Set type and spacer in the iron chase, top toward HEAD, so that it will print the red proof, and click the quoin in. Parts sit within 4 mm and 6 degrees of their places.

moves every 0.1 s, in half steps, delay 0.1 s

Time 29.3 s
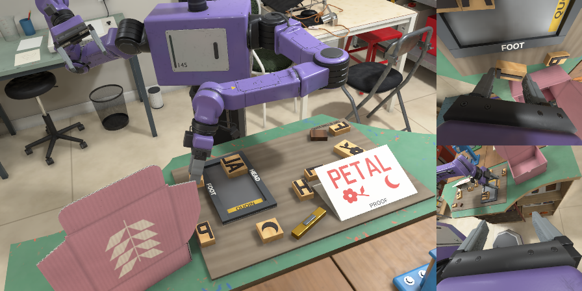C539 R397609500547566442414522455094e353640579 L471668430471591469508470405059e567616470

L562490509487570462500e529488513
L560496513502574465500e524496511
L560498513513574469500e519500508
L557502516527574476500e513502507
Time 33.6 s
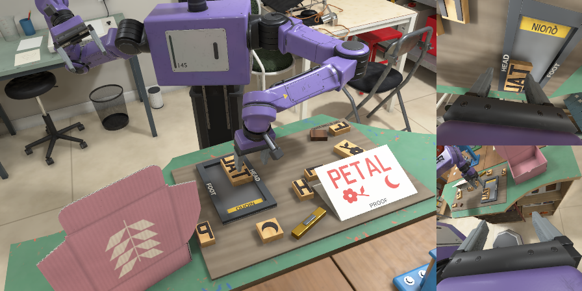C539 R397609500547566442414522454094e353640579 L512669439489598514406494468067e586617482

L631498494442504483500
L635504498461504483500
L633514505485504484500
L626522509501504486500
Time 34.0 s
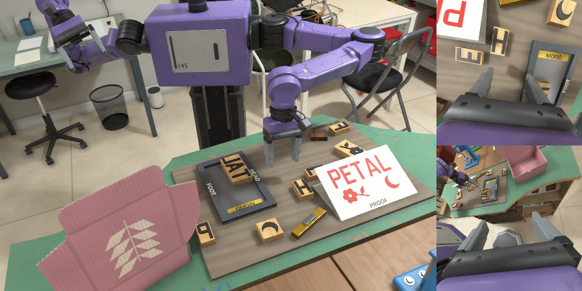C539 R397609500547566442414522455094e352640579 L535668438498597476404491472067e602616502

L603528509511502488500
L578526507511502491500
L544520503
hold
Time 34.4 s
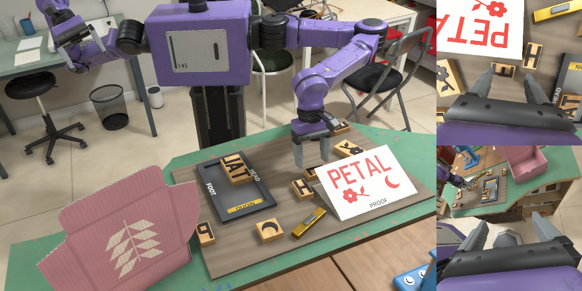C539 R397609500547567442414522455094e352640579 L554673439505597478403499474067e607615514

L503502500502500499500
hold
hold
L499512498
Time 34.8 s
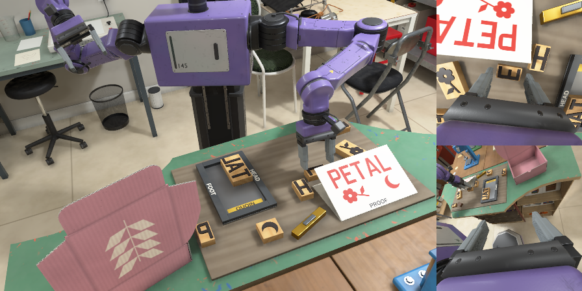C539 R397609500547567442414522455094e352640579 L556674439506598479403500474067e608615515

L500526497
L502534499
L502532499
L500524500
